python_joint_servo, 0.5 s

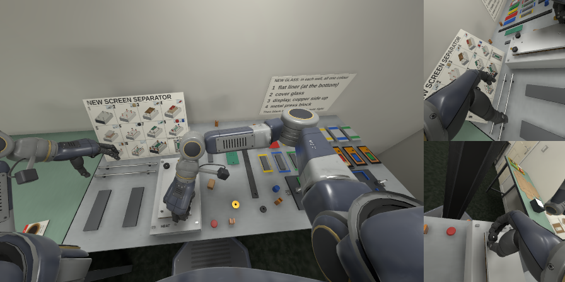R joints 10 78 -95 101 110 -70 -65, 232 64 112, 0 0 -100, -87 49 0, 16, tips 12 32 124, 24 61 125, 7 64 125, -10 41 58, -21 40 53. L joints 85 54 -56 101 85 -99 -44, 393 360 172, 0 0 -100, -65 76 0, 86, tips 15 4 125, 23 -97 126, 7 -97 125, -10 -40 66, -22 -39 60. Torso joints 568. Base. Head -6 52. Camera 108 -6 623, 62 -6 -78, -10 -99 0
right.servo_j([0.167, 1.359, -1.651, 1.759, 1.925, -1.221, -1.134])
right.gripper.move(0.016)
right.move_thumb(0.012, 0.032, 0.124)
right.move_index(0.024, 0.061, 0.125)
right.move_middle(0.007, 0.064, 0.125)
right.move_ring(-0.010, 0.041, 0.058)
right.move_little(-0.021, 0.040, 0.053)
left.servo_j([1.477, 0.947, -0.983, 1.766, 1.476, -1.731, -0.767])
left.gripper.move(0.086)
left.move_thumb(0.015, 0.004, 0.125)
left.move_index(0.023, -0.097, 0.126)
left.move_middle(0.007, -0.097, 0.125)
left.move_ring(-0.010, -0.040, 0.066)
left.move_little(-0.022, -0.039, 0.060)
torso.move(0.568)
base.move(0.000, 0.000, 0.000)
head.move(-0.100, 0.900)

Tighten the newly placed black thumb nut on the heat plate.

right.servo_j([0.335, 1.441, -1.770, 2.033, 1.579, -0.831, -0.354])
right.gripper.move(0.000)
right.move_thumb(0.019, 0.049, 0.117)
right.move_index(0.023, 0.055, 0.123)
right.move_middle(0.006, 0.053, 0.121)
right.move_ring(-0.010, 0.042, 0.056)
right.move_little(-0.022, 0.041, 0.051)
left.servo_j([1.475, 0.951, -0.981, 1.763, 1.479, -1.731, -0.766])
left.move_ring(-0.010, -0.040, 0.067)
left.move_little(-0.021, -0.039, 0.060)
torso.move(0.567)
